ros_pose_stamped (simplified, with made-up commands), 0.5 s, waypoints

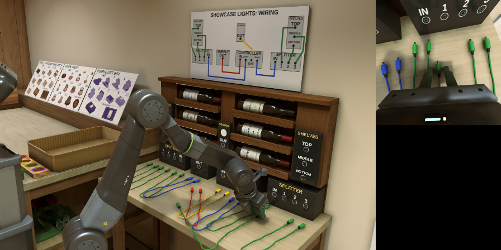R 609 -251 797, 52 -6 -85, -11 -99 0, 30. Base. Camera -347 -797 1414, 70 66 -26, 69 -72 1
pose: {position: {x: 0.6091, y: -0.2514, z: 0.7975}, orientation: {x: 0.960, y: -0.053, z: 0.274, w: 0.014}}
gripper: {position: 0.0297}
base: {forward: 0.0000, left: 0.0000, turn_left: 0.000}

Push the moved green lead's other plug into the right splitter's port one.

pose: {position: {x: 0.6088, y: -0.2516, z: 0.7974}, orientation: {x: 0.960, y: -0.049, z: 0.274, w: 0.013}}
gripper: {position: 0.0000}
